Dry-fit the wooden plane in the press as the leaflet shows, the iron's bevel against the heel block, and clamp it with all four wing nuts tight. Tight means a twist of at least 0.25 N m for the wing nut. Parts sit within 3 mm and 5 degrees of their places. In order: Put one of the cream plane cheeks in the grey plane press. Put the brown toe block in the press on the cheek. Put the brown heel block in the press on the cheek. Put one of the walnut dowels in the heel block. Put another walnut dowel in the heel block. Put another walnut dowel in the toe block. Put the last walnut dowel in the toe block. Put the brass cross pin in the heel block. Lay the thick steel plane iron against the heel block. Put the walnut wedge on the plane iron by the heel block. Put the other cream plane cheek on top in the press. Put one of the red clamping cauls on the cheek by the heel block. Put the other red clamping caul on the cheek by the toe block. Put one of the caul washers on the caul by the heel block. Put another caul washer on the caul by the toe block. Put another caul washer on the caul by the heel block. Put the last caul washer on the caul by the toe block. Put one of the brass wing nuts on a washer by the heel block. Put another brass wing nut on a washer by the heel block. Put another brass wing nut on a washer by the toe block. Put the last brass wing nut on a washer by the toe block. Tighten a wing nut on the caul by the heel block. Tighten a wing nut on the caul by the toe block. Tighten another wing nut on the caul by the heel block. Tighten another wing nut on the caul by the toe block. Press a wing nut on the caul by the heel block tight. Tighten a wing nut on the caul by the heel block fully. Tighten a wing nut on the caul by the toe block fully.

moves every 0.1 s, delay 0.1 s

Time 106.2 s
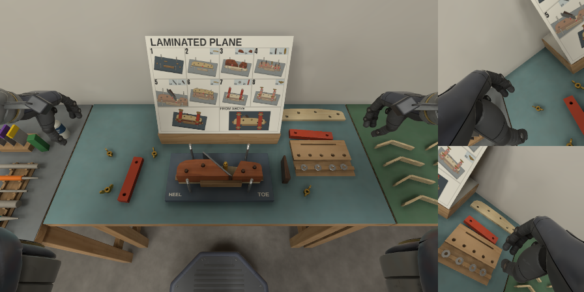C557 R595604336500600500500500600013t514533624i524560626m506561626r490541566l478540559e624539238 L404603337500600500500500400067t515494625i524412625m507412626r490459566l478461560e378587246 E500557

hold
hold
hold
R499496499500498500500t501494501i500506500m500506500
R496494498500496500500
R492499498500491500500t500495500
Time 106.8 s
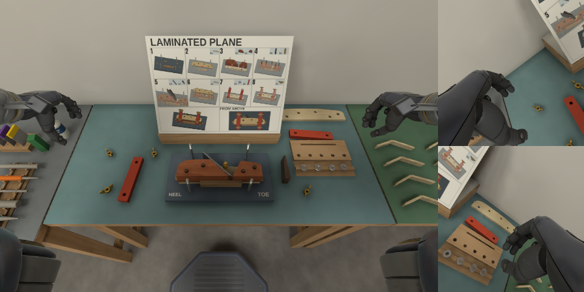C557 R594603336500600500499500600015t515532624i524561626m506562626r490541566l478540559e623538238 L405603337500600500500500400067t515494625i524412625m507412626r490459566l478461560e378587246 E500557

R487507498500486500500
R485512498501484500500i500501500
R484514498501482500500
R483515497500481500500e503518507
R482516497500482500500e503517507
